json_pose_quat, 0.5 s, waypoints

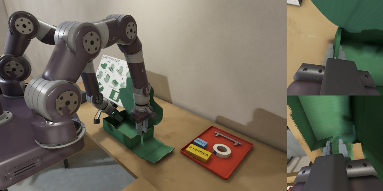R 438 -120 872, 4 0 -100, 100 -1 4, 24. L 464 97 829, 61 -1 -79, -2 -100 1, 14. Base. Camera -84 -652 1396, 64 65 -41, 72 -70 2
{"right": {"position": [0.438, -0.120, 0.872], "rotation": [0.013, 0.710, 0.704, 0.014], "gripper": 0.024}, "left": {"position": [0.464, 0.097, 0.829], "rotation": [0.005, 0.947, -0.007, 0.322], "gripper": 0.014}, "base": [0.000, 0.000, 0.000]}

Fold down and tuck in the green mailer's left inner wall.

{"right": {"position": [0.436, -0.120, 0.865], "rotation": [0.008, 0.710, 0.704, 0.008]}, "left": {"position": [0.463, 0.100, 0.811], "rotation": [0.010, 0.946, -0.010, 0.323], "gripper": 0.029}, "base": [0.000, 0.000, -0.001]}
